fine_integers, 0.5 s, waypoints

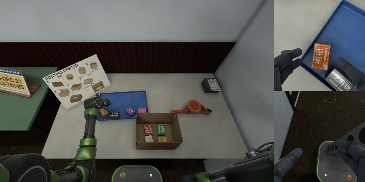R -37 -286 115, -59 2 -81, -19 97 15, 67, tips 0 -43 145, 12 41 146, -12 41 147. L 554 259 91, 21 30 -93, 56 -82 -13, 69, tips 0 44 145, 12 -43 147, -12 -43 147. Base. Head 0 55. Camera 104 -1 959, 57 0 -82, 0 -100 0
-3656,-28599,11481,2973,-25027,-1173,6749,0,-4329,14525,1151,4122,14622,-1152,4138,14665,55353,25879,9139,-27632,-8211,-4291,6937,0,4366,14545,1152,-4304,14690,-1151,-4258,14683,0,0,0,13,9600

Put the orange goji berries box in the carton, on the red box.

-3637,-28593,11484,2970,-25019,-1175,6836,0,-4339,14522,1152,4154,14624,-1152,4171,14667,54970,25588,3300,-27633,-8211,-4307,5219,0,3430,14546,1152,-3406,14691,-1152,-3360,14684,-9,-6,-2,25,9603
